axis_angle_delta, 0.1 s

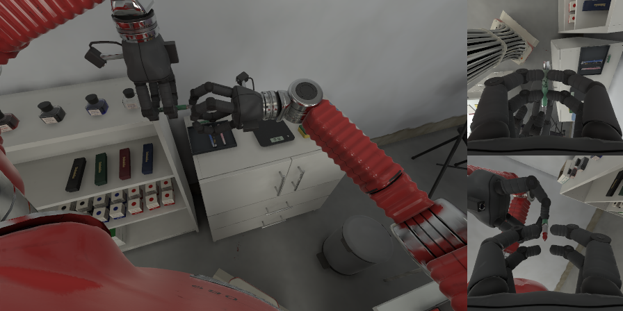R 337 272 1216, -59 81 -2, 28 18 -94, 14, tips 18 -15 131, 18 15 131, -18 15 131, -18 -15 131. L 321 321 1213, 1 -1 -100, 79 61 0, 3, tips 19 10 130, 18 -9 129, -18 -10 130, -18 10 130. Camera 83 36 1489, 56 30 -77, 47 -88 0

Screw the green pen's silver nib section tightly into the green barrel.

right position: 0.4 0.3 -0.7; rotation: 0.59 -0.81 0.02 27.8; gripper: 1.5; thumb: 0.0 0.0 0.0; index: 0.0 0.0 0.0; middle: 0.0 0.0 0.0; ring: 0.0 0.0 -0.1
left position: 0.0 0.0 0.0; gripper: 0.0; thumb: 0.0 -0.4 -0.2; index: 0.0 0.7 -0.5; middle: 0.0 0.8 -0.5; ring: 0.0 -0.8 -0.5
